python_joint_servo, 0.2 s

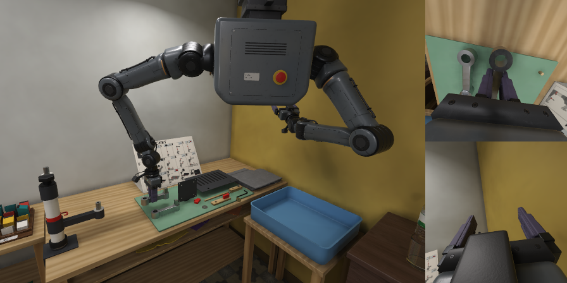R joints -44 20 -10 138 19 20 3, 376 -237 1286, 92 8 39, 6 -100 6, 94. L joints 30 75 -106 100 -17 -23 46, 146 448 829, -1 1 -100, 81 58 0, 19. Torso joints 717. Base. Camera -833 189 1394, 96 -3 -26, -3 -100 2
right.servo_j([-0.760, 0.343, -0.174, 2.406, 0.324, 0.343, 0.052])
right.gripper.move(0.094)
left.servo_j([0.519, 1.303, -1.842, 1.743, -0.289, -0.407, 0.809])
left.gripper.move(0.019)
torso.move(0.717)
base.move(0.000, 0.000, 0.000)

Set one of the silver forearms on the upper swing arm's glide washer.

left.servo_j([0.539, 1.426, -1.821, 1.790, -0.344, -0.364, 0.793])
left.gripper.move(0.000)
